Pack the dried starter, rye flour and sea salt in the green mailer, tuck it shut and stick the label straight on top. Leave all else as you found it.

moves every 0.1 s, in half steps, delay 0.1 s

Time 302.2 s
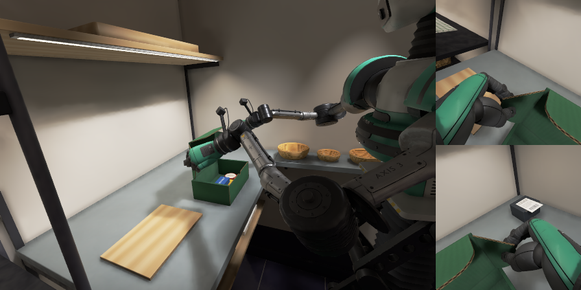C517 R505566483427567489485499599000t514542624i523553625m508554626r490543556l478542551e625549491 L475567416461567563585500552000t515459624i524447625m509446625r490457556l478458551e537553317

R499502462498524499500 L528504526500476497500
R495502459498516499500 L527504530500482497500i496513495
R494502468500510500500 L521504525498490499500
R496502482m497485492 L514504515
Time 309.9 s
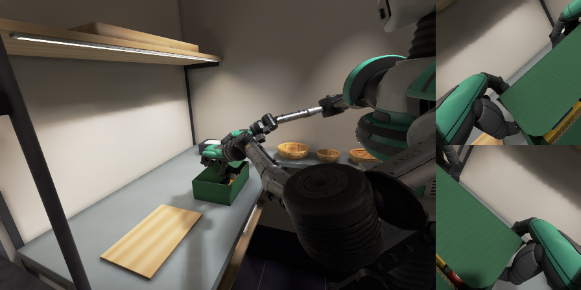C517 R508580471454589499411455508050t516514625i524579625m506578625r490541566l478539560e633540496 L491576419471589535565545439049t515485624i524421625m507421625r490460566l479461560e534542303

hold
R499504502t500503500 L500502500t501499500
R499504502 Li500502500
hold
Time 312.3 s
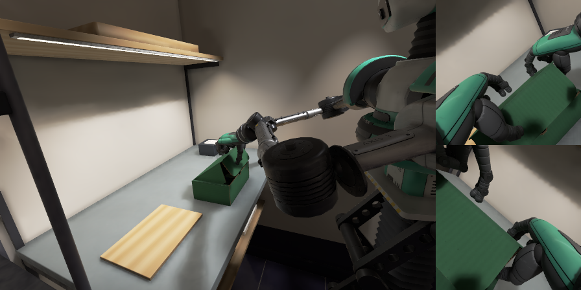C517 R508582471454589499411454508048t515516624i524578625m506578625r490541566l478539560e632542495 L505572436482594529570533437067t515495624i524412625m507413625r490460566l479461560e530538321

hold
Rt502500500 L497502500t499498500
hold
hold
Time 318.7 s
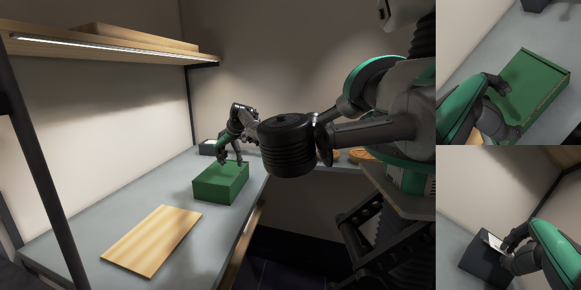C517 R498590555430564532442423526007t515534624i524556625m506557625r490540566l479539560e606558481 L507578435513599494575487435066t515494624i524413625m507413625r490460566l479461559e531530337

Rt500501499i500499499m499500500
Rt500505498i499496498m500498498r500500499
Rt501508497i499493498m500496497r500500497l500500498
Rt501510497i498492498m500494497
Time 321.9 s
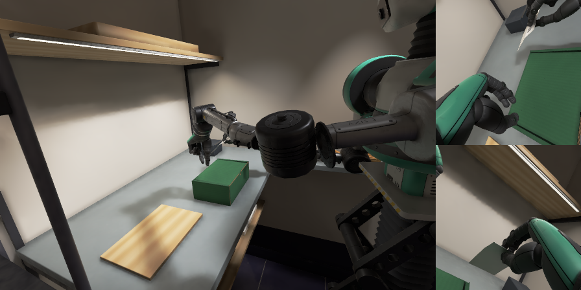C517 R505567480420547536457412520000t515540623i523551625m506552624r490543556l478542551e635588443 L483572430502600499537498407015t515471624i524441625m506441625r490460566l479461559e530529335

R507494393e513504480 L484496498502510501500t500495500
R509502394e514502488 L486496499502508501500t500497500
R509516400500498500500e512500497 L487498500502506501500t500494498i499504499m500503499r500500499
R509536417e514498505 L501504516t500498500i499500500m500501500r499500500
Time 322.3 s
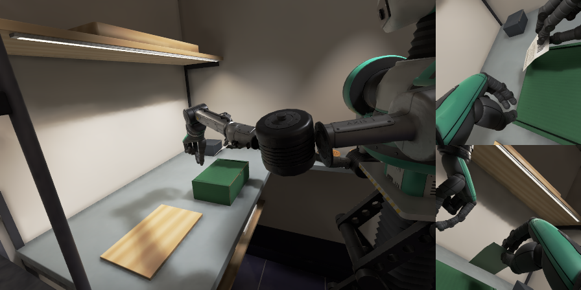C517 R506567457420547537457412519000t515540623i523551625m506552624r490543556l478542551e638589437 L479571429500600500529500404006t515465624i524444625m506443625r490460566l479461559e530529337

R508554439e513496512 L516516532i500499500m500499500r500500501
R509552464e513496510 L525524546499500502500r500500501
R509544484 L529526551m500499500
R510538493 L525522543
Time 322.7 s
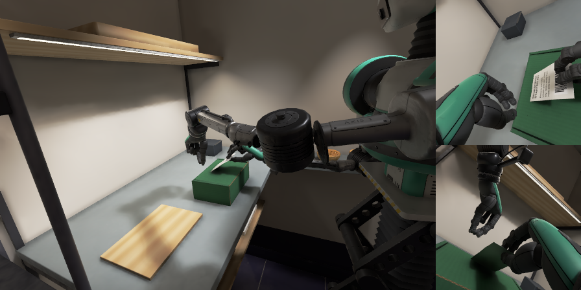C517 R508576443419546536458411519000t515540623i523551625m506552624r490543556l478542551e641588438 L481574435500600500528500404004t515463624i524444625m506444625r490460566l479461559e532529342

R511532496 L517514530
R507520498t500507498i499496499m500496498 L509506514
hold
hold
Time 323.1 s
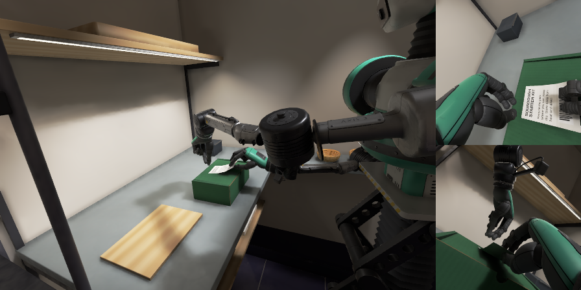C517 R510582442419546536458411519000t515540623i523551625m506552624r490543556l478542551e643588438 L485577442500600500528500404004t515463624i524443625m506443625r490460566l479461559e534530348

hold
R500498500 L500500500
hold
L500500500
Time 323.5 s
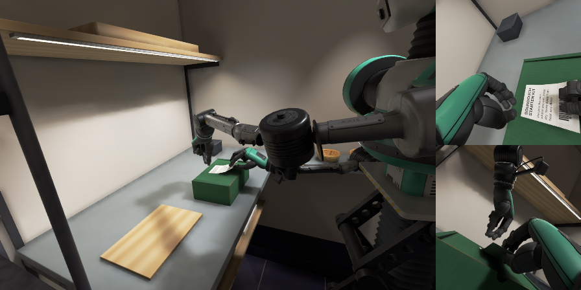C517 R510582442419546536457411519000t515540624i523551625m506552624r490543556l478542551e643588438 L485578442500600500528500404004t515463624i524443625m506443625r490460566l479461559e534530348

R501498498
hold
R502498501
Rt500508497i499495498m500495497
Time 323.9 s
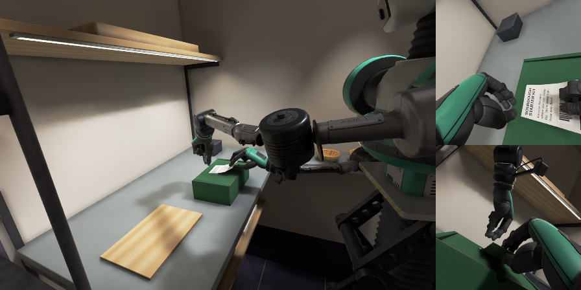C517 R510582441419547536457411519000t515540624i523551625m506552624r490543556l478542551e643588438 L485578442500600500528500404004t515463624i524443625m506443625r490460566l479461559e534530348

hold
R493500502497502500500
R485498506493506502500
R485498506493506502500 L500500500
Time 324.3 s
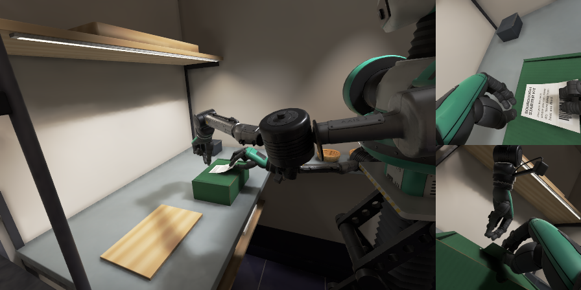C517 R510582442419547536458412520000t515540623i523551625m506551624r490543556l478542551e643588438 L485578442500600500528500404004t515463624i524443625m506443625r490460566l479461559e534530348

hold
hold
hold
L520510510
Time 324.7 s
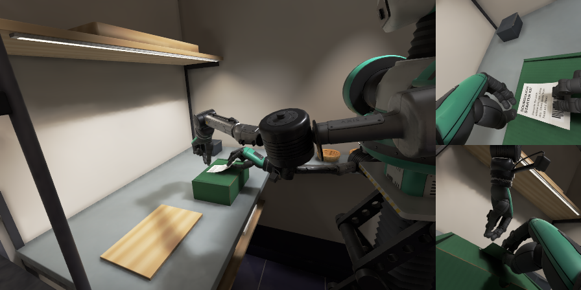C517 R508582443420547537459412524000t515540623i523551625m506551624r490543556l478542551e640588437 L485578442500600500528500404004t515463624i524443625m506443625r490460566l479461559e535530348

L534522518500502500500
L536528519
L528526516
L518522509
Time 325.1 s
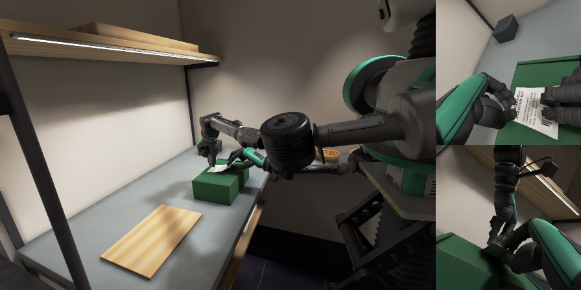C517 R508582443420547537459412524000t515540623i523551625m506551624r490543556l478542551e640588437 L490582445500600500527500404004t515463624i524443625m506443625r490460566l479461559e535533348

L508518503
L502520501e502500501
L500518500e499496502
L501514498
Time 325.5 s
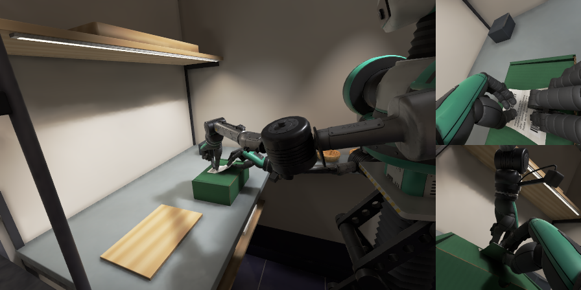C517 R508582443420547537459412523000t515540623i523551625m506551624r490543556l478542551e640588437 L492586447500600500527500404004t514462624i524443625m506443625r490460566l479461559e536534349

hold
hold
hold
R500498500t501506498i499497499m500497499 Lt502501500
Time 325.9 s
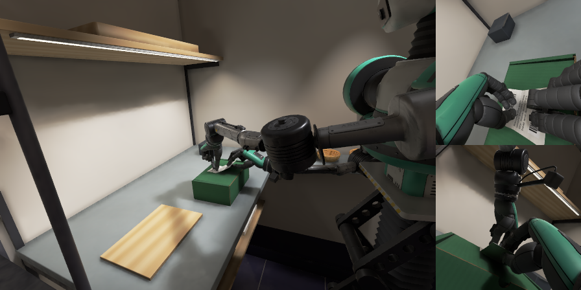C517 R508582443420547537459412523000t515540623i523551625m506551624r490543556l478542551e640589437 L492586447499600500527500404003t514462624i524444625m506444625r490460566l479461559e535534349

Rt500502500i500499500m500499500
R500496500t500499500i500501500m500501500 Lt502501501m500500501
R500496500t500499500i500501500 Lt502501501i500500501
R499496502t500498500i500502500m500502500 Lt501498500i500501500m500501500r500500499
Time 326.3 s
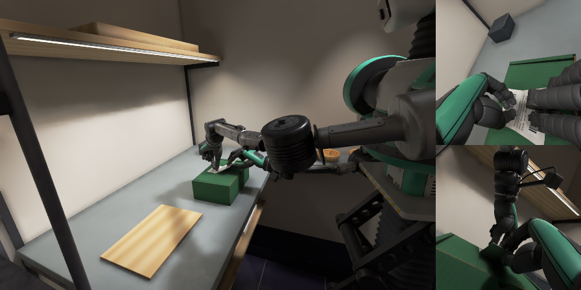C517 R508582443420547537459412523000t514538624i524551625m506552624r490543556l478542551e640589437 L492586447499600500527501404003t514462624i524444625m506444625r490460566l479461559e535534349

R500494503t500498500i500503500m500503500 Lt502493498i499504499m500503499r500500497l500499498
R502494501t500494500i500508500m500507500r500499501l500499501 Li499503499l501500497
R500496500t500493500i500509500m500508501r500499502l501498503 Lt501496498i500501499m500501499r500500497l501500497
Rt500494499r500498506l501498505 Lt501498499i500499500m500499500r500500497l500500498
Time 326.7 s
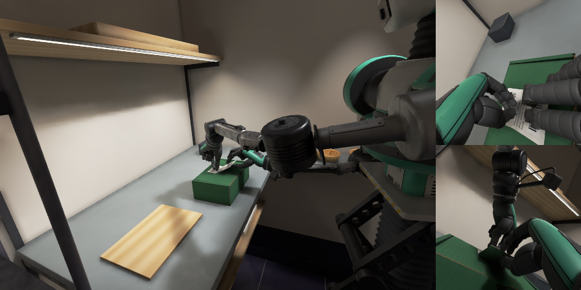C517 R508581443420547537459412523010t514532624i523557625m506557624r490542556l478541552e640589436 L492586446499600500527500404000t515460624i523447625m506447624r490460564l479461557e535534349

R502498501t501496500r500499504 L499510502t501499500r500499498
R503498500
Ri500501500m500501500r500500502l500500502 Lt501496499i500501500m500501500r500499499l500499499
R504500498 Li500501500m500501500r500499499
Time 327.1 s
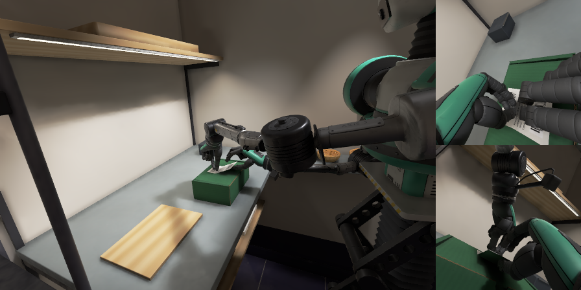C517 R508580443420547537459412523021t515526625i524562625m506561625r490541561l479539556e640589436 L492586447500600500527500404000t515461624i523446624m506446624r490459561l478461556e535534349

R504500498t501502499r500500502l500500502 Lt501498499i500499500m499500500
R504498498t501503499r500500502 Lt500499500m500499500
R506498499t501504499r500500502l500500502 Lt500501501m500498501r500500501l501500501
R507498498r500500502 Lt500499500i500499501m500499501
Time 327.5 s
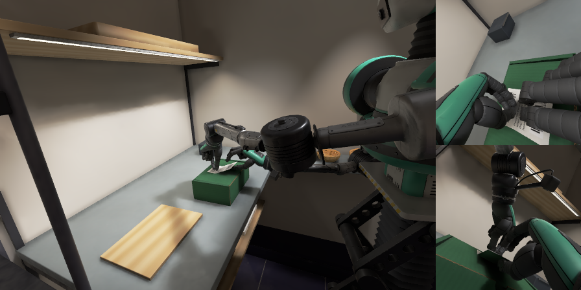C517 R509580443420547537459412523021t515526624i524562625m506562625r490541564l478539558e641589436 L492586447500600500527500404000t515460623i523446624m506446624r490459561l478460555e535534349

R508498496t500504499r500500502l501500501 Lt500497499
R519496491t500504499 Lt500498499r500500499l500500499
R528494486 Lt500499500
R530496487t499502500 Lt500501501l500501500
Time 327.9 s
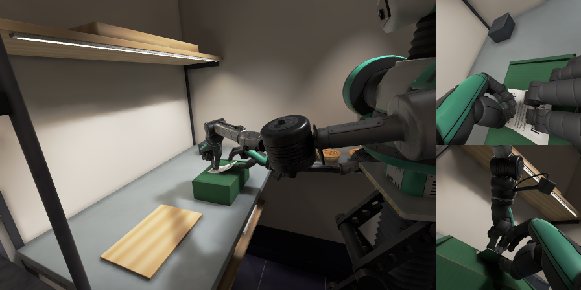C517 R512580441420547537459412523017t516530624i524562625m506562625r490541566l479539560e643588436 L492586447500600500527500404000t515458623i523447624m506447624r490459561l479460555e535534349

R524498491t499501501 Lt500502501i501498501r500500501
R514498495 Lm501498501l500500502
Lr500501502
Lt500503501i501497501r500501502
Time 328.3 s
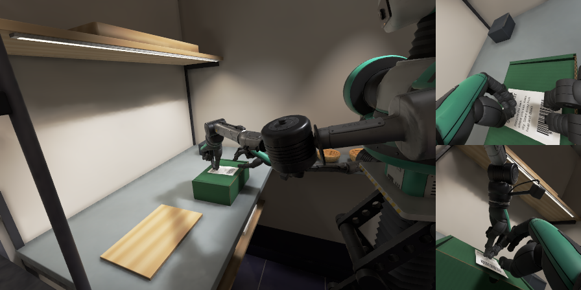C517 R516579439420547537459412523016t515531624i524562625m506562625r490541566l479539560e647588436 L492586447499600501527501404000t515458623i523447625m506446624r490459562l478460556e535534349

Ll501501501
Lr500500501
Ll500500501
R497502500 Lr500500501l500500501
R496504502
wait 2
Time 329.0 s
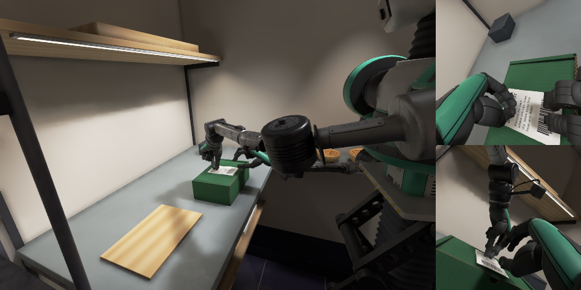C517 R516579439420547537459412523016t515531625i524562625m506562625r490541566l479539560e647588436 L492586447499600501527501404000t516458623i523447625m506446624r490460564l479461558e535534349

hold
R512494524499500494500t500494500i500506500m500506500 L501508498
R525486551497498488500t500489500i500511500m500511500 L504506498
R537478575494498481500t500484500i500515500m500516500e538478553 L512506494
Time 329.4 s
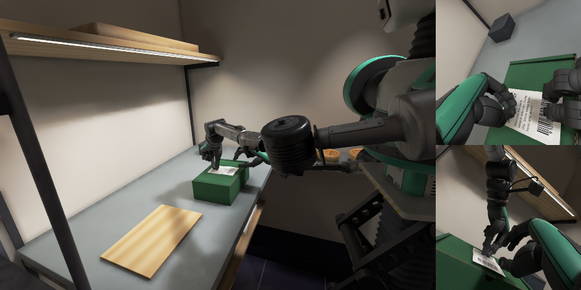C517 R517579443421549536457413524022t515529625i524566625m506565625r490541566l479539560e648587436 L492586447499600500527501404000t515459623i523447625m507446625r490460564l479461558e535534349

R540472587495498476500t500485500i500514500m500515500e534466588 L526506489
R528466593493496472500e514456615 L539506481
R511464593488498469500e489446629 L549508477
R495462591487500468500i500502500e469436629 L553508475
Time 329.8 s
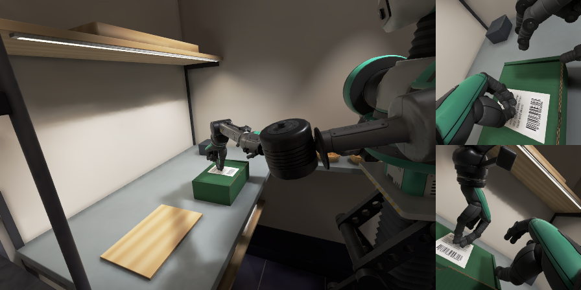C517 R524573462430564532441424527054t515512625i524581625m507582625r490541566l479539560e654580454 L498586444499600500527501404000t515460624i524445625m507445625r490460564l479461558e534534343

R486462586485500469500 L552508474t500502500i500499500m500499500r500500502l500500501
R486468569487500473500 L542508477t500503500
R491476548491500481500 L530508480m499498500
R497488525494500491500 L509506472i500499500
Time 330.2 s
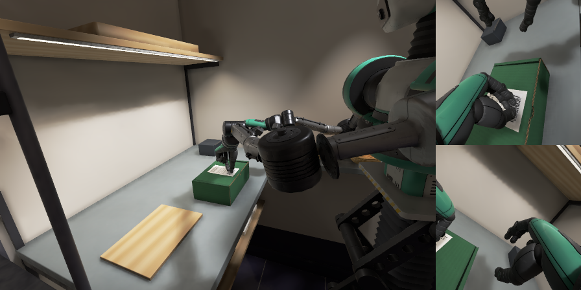C517 R522566478445580525427440533056t515511625i524582625m507583625r490541566l479539560e647567477 L508587440499600501528501404002t515462624i523444625m507444625r490460566l478461559e531536334

R498494509 L491506461t500502501
R500500500 L479506472t500500501
L472506494m501501500
L456504515498500499500
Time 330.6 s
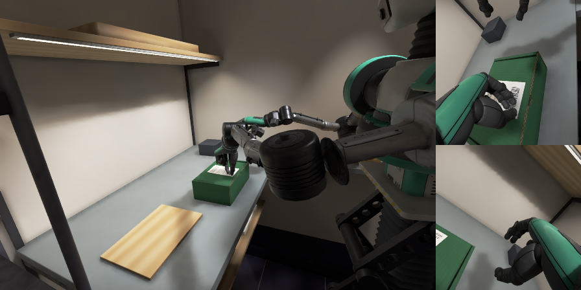C517 R523564480447582524426442534056t515511625i524582625m507583625r490541566l479539560e646564480 L506587435499600501527501404004t517462624i524443625m506443625r490460566l478461559e531536329

L439504525
L430504530t497500499
L430504528
L445504521t496500499
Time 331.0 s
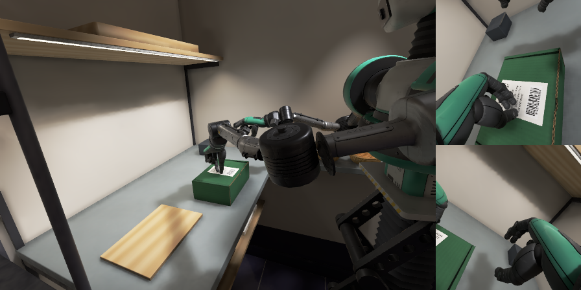C517 R523565480447581524426442534056t515511625i524582625m507583625r490541566l479539560e646564480 L494586440500600500527500404004t517463625i523443625m507444625r490460566l478461559e532535338

L464504515t497500500
L485504514m500498501
L500506517m500497502e506492519
L511506533t499498500i501499501e510484530
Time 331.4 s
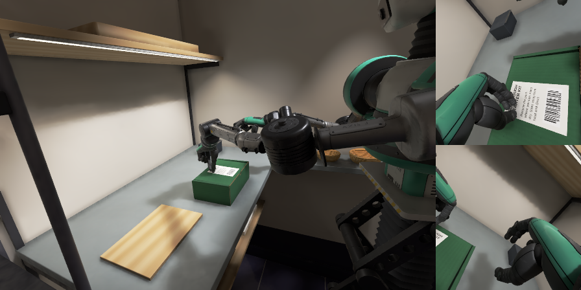C517 R523564480447581524426442534056t515511625i524582625m507583625r490541566l479539560e646564480 L489586444500600500527500404006t513465625i523444625m507445625r490460566l478461559e535534347

L518506546t501496499e518484543
L518506543t502496499m500497501
L514506528t503496499
L517506508
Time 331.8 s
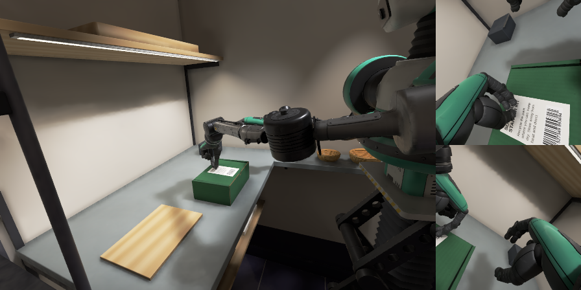C517 R522565480447581524426442534056t515511625i524582625m507583625r490541566l479539560e646564480 L492586451500600500527500404003t513462624i524445625m506444625r490460566l478461559e538531355

L526506492t502499500i500498500
L543508479t501501500i500498500m500498501
L557508473i500498500
L565508469
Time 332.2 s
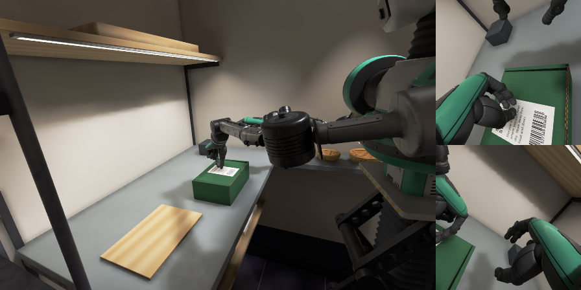C517 R522565480447582524426442534056t515511625i524582625m507583625r490541566l479539560e646564480 L499586450499600500527501404003t515461624i524444625m506443625r490460566l478461559e536532350

L565508469
L551508475m500500501
L533508482
L517506490
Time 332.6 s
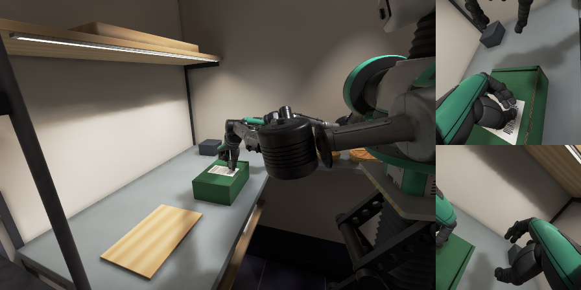C517 R522565480447581524426442534056t515511625i524582625m507583625r490541566l479539560e646564480 L510587445499600501527501404004t515462624i524443625m506443625r490460566l478461559e532532339

hold
Li500501501
L501506498
hold
hold
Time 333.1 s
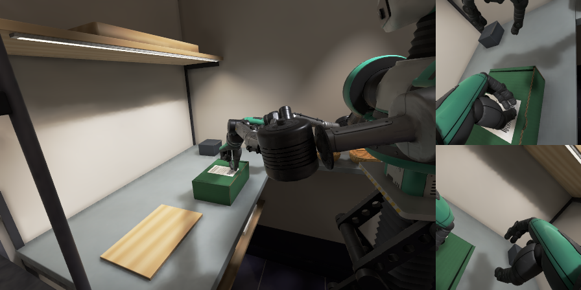C517 R522565480447582524426442534056t515511625i524582625m507583625r490541566l479539560e646564480 L511587444499600501527501404003t515462624i524444626m506444625r490460566l478461559e531532337

hold
R500498500 Li500500499
Lm501499501
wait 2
L500482497t500507500i500494500m500491501
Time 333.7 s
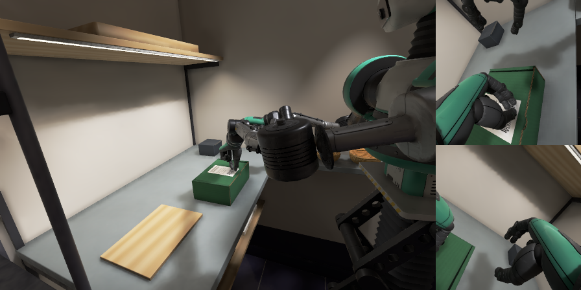C517 R522564480447582524426442534056t515511625i524582625m507583625r490541566l479539560e646564480 L511587444499600501527501404003t515462624i524444625m507444625r490460566l478461559e531532337

L498456493t500512501i500488500m500484501
L483440472501494498500t500517500i500484500m500482499
L471440446500486497500t500518500i500482500m500484499
R501500498 L461448429498480499500t500516500i500485500m500488499
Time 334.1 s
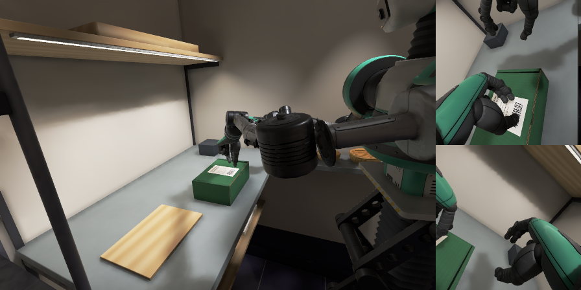C517 R522564480447582524426442534056t515511625i524582625m507583625r490541566l479539560e646564480 L509578440500600500530501405032t515476624i524430625m507427626r490460566l478461559e530529335

L457456421500478500500t500510500
L454462418500478500500e494478428
L454462418498478499500e497474433
L456462422498478499500e501478438
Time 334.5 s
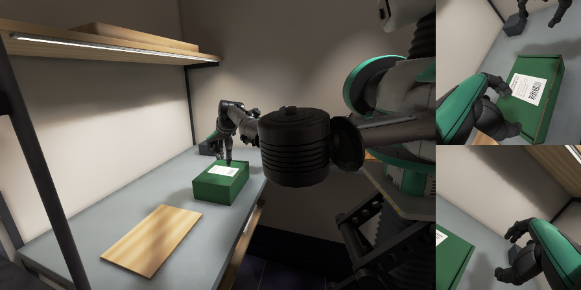C517 R522565480447582524426442534056t515511625i524582625m507583625r490541566l479539560e646564480 L500568423500600500546501411055t515488624i524418625m507418625r490460566l478461559e528525320

L459464427500480500500e503482445
L467472441498484499500
L475480459498490499500
L488490479
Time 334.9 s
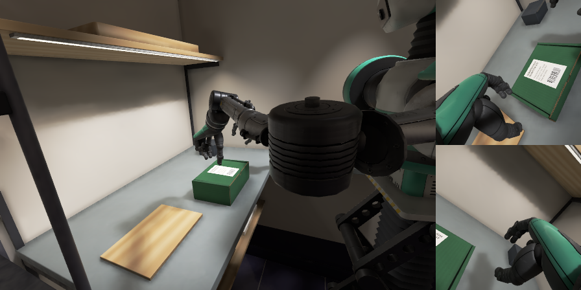C517 R523564480447582524426442534056t515511625i524582625m507583625r490541566l479539560e646564480 L492561409500600500557500418056t515489624i524418625m507418625r490460566l478461559e528521308

L496496495500498500500
hold
hold
hold
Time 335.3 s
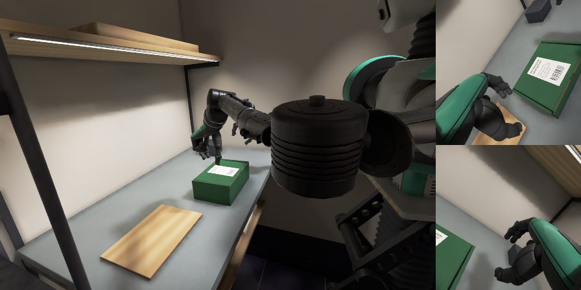C517 R523565480447582524426442534056t515511625i524582625m507583625r490541566l479539560e646564480 L491561407500600500559500419056t515489624i524418625m507418625r490460566l478461559e529521306

hold
hold
hold
hold
